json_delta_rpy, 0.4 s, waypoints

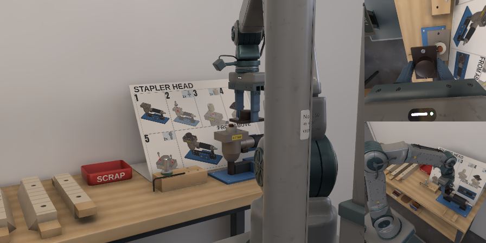R 430 -192 181, -1 0 -100, 100 0 -1, 53. Camera -391 457 355, 87 -47 -18, -48 -88 -3

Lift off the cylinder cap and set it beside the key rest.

{"arm": {"position": {"x": -52.9, "y": -65.3, "z": -36.9}, "rotation": {"roll": -0.1, "pitch": 0.1, "yaw": 0.0}, "grip": 0.37}}
